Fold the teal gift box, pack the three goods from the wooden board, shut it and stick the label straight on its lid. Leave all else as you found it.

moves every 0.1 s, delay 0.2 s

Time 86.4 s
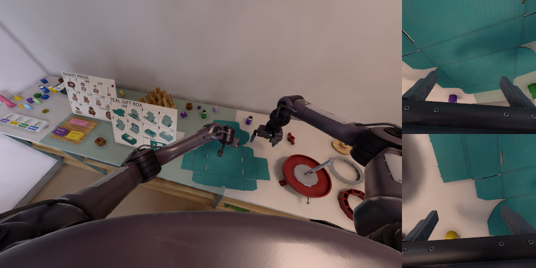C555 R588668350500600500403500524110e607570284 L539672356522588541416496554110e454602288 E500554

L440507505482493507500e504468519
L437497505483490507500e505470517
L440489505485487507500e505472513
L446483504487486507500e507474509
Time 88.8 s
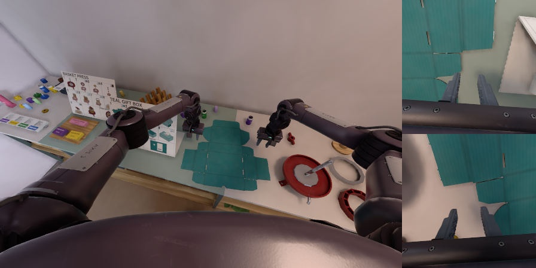C555 R589671348500600500403500525033e609571282 L490671361501600500403500525023e449576303 E500554

hold
hold
hold
L497498497
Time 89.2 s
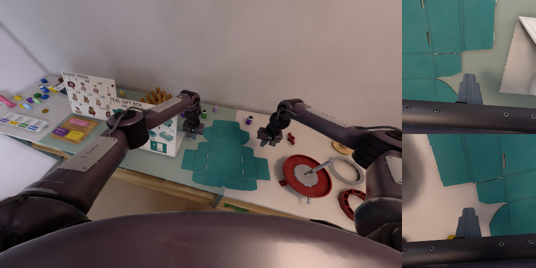C555 R589671347500600500403500525000e609571282 L490671361500600500403500525000e450576303 E500554

L497498496
hold
hold
hold
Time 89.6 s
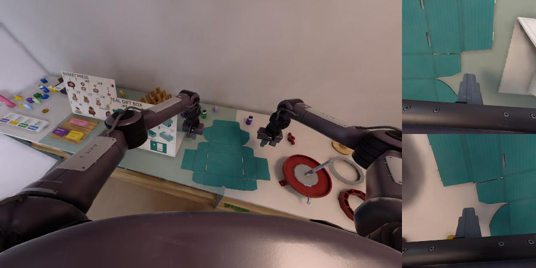C555 R589671347500600500403500525000e609571282 L490671360500600500403500525000e449576303 E500554

R499501499 L499501497
R499507499e496509504 L498507497e506507500
R499515498e496517503 L498515498e506515500
R499521498e496522503 L499521498e508521499
R499523499e495522504 L499522498e510522498
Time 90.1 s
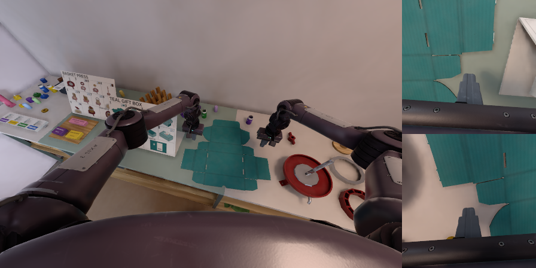C554 R589671348500600500403500525000e608571283 L490671360500600500403500525000e449575304 E500554

R499519499e496520504 L498519498e508519499
R499515499e497518503 L498515498e505517500
R499509499e499516502 L498510498e501515501
Le502508501
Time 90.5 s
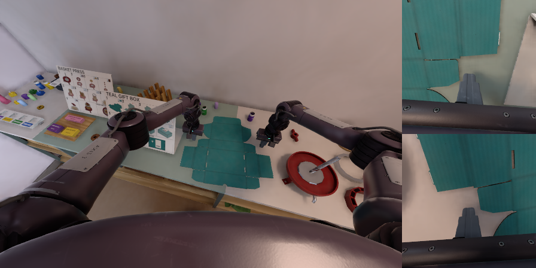C555 R589673347500600500403500525000e608571282 L490672360500600500403500525000e450576303 E500554

hold
hold
hold
hold
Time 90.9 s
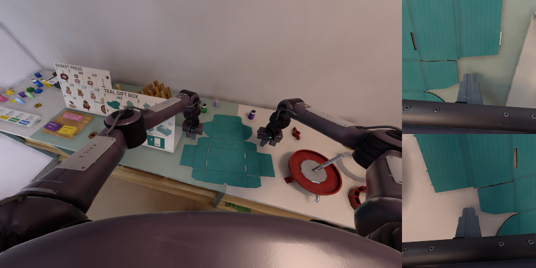C555 R589670348500600500403500525000e609571282 L490670360500600500403500525000e448575304 E500554

R499501498 L500500497
R498502497 L500502497
R497503497 L500503497
R497503497 L500503496
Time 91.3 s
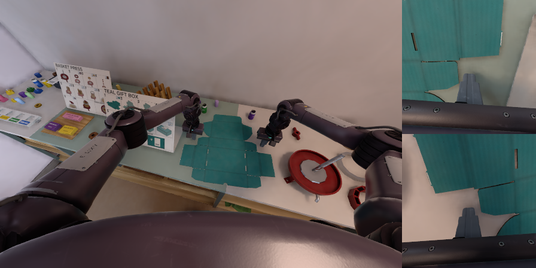C555 R589671347500600500403500525000e609571282 L490671360500600500403500525000e449576304 E500554

R497504497 L500504496
R497504497 L500504497
R497504497 L500504497
R497504497 L501504497
